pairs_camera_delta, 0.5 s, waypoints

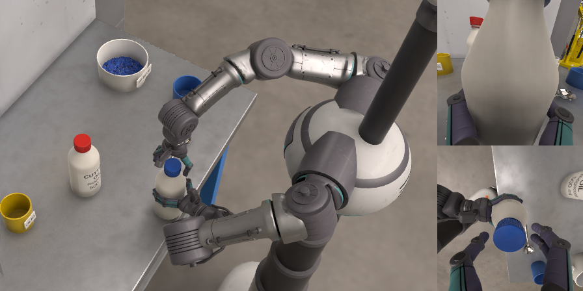R -102 46 1374, -13 57 81, -89 -42 16, 53, tips 0 -33 97, 8 32 97, -8 31 97. L -122 92 1455, -76 -55 35, 65 -56 51, 55, tips 0 32 95, 8 -34 96, -8 -34 97. Camera 1335, 13 -58 -81

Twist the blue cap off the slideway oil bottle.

R: position x=+0 y=+1 z=+1 rotation rx=-5.6 ry=+25.4 rz=+35.7 grip=-3 thumb thumb_x=+0 thumb_y=+2 thumb_z=-1 index index_x=+0 index_y=-2 index_z=+0 middle middle_x=+0 middle_y=+0 middle_z=-1 | L: position x=-1 y=+3 z=+2 rotation rx=-0.2 ry=+0.2 rz=-0.2 grip=-14 thumb thumb_x=+0 thumb_y=-40 thumb_z=-16 index index_x=+0 index_y=+37 index_z=-11 middle middle_x=+0 middle_y=+37 middle_z=-10
